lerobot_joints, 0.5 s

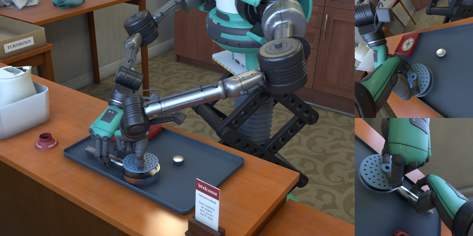R joints 73 -3 -86 68 37 -56 44, 527 194 26, 3 0 -100, 81 58 2, 19, tips 15 29 124, 21 64 125, 10 63 124, -11 42 56, -22 42 51. L joints 84 64 -93 84 124 -69 -92, 474 280 50, 2 0 -100, 18 98 0, 9, tips 18 -30 107, 18 -62 108, 6 -45 63, -10 -42 56, -22 -41 51. Torso joints 218. Base. Camera 726 1193 680, -32 -82 -47, -93 37 -1
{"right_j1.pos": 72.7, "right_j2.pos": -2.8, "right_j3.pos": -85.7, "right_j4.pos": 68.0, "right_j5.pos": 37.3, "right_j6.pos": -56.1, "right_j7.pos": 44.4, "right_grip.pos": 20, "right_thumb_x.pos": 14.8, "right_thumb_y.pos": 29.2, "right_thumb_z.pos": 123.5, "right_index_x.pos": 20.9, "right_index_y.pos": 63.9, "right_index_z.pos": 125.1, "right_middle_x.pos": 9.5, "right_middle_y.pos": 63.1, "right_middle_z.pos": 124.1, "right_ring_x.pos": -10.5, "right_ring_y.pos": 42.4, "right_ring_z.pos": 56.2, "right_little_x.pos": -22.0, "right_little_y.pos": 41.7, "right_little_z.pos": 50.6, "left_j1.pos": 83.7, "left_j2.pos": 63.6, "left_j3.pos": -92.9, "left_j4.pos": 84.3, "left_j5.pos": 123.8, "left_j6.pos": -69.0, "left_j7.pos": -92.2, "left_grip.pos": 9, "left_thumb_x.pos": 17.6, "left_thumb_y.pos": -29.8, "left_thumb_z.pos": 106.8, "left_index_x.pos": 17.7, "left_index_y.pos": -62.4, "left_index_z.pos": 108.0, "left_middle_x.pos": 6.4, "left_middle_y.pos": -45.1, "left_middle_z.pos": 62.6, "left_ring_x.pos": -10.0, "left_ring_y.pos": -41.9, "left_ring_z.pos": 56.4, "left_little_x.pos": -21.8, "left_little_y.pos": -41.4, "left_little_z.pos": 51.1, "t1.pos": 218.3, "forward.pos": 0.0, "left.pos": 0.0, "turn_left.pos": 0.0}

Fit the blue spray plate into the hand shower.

{"right_j1.pos": 71.9, "right_j2.pos": -3.2, "right_j3.pos": -86.3, "right_j4.pos": 66.4, "right_j5.pos": 37.3, "right_j6.pos": -55.1, "right_j7.pos": 43.9, "right_grip.pos": 5, "right_thumb_x.pos": 22.0, "right_thumb_y.pos": 75.4, "right_thumb_z.pos": 97.4, "right_index_x.pos": 20.2, "right_index_y.pos": 38.9, "right_index_z.pos": 115.1, "right_middle_x.pos": 4.5, "right_middle_y.pos": 41.3, "right_middle_z.pos": 113.4, "right_ring_x.pos": -10.7, "right_ring_y.pos": 42.6, "right_ring_z.pos": 56.1, "right_little_x.pos": -21.5, "right_little_y.pos": 41.7, "right_little_z.pos": 50.5, "left_j1.pos": 83.0, "left_j2.pos": 62.8, "left_j3.pos": -92.9, "left_j4.pos": 83.0, "left_j5.pos": 124.0, "left_j6.pos": -68.8, "left_j7.pos": -93.0, "left_grip.pos": 0, "left_thumb_x.pos": 19.0, "left_thumb_y.pos": -40.7, "left_thumb_z.pos": 101.5, "left_index_x.pos": 19.9, "left_index_y.pos": -50.4, "left_index_z.pos": 102.2, "left_middle_x.pos": 6.4, "left_middle_y.pos": -44.6, "left_middle_z.pos": 62.8, "left_ring_x.pos": -10.3, "left_ring_y.pos": -41.8, "left_ring_z.pos": 56.5, "left_little_x.pos": -21.2, "left_little_y.pos": -41.1, "left_little_z.pos": 51.0, "t1.pos": 217.5, "forward.pos": -0.2, "left.pos": 0.0, "turn_left.pos": 0.0}
